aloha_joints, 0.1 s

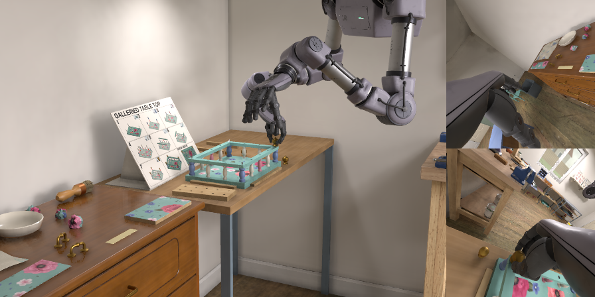R joints -17 34 105 65 -104 -117, 221 -367 110, 0 0 -100, -61 79 0, 19, tips 15 29 124, 22 63 125, 5 63 125, -11 41 64, -27 38 57. L joints 0 8 130 155 87 -164, 466 288 316, 12 34 -93, -88 -40 -26, 96, tips 15 12 123, 26 -105 124, 5 -106 125, -16 -106 122, -40 -102 103. Torso joints 667. Base. Camera 910 1766 604, -21 -95 -23, -98 22 -1
[0.001, 0.140, 2.269, 2.704, 1.515, -2.864, 1.00, 0.015, 0.012, 0.123, 0.026, -0.105, 0.124, 0.005, -0.106, 0.125, -0.016, -0.106, 0.122, -0.040, -0.102, 0.103, -0.293, 0.595, 1.828, 1.137, -1.807, -2.043, 0.20, 0.015, 0.029, 0.124, 0.022, 0.063, 0.125, 0.005, 0.063, 0.125, -0.011, 0.041, 0.064, -0.027, 0.038, 0.057, 0.667, 0.000, 0.000, 0.000]

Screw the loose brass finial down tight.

[0.001, 0.139, 2.269, 2.703, 1.515, -2.864, 1.00, 0.015, 0.012, 0.123, 0.026, -0.105, 0.124, 0.005, -0.106, 0.125, -0.016, -0.106, 0.122, -0.040, -0.102, 0.103, -0.317, 0.629, 1.838, 1.187, -1.740, -1.976, 0.05, 0.016, 0.040, 0.121, 0.022, 0.059, 0.124, 0.005, 0.059, 0.124, -0.011, 0.041, 0.061, -0.027, 0.038, 0.056, 0.667, 0.000, 0.000, 0.000]
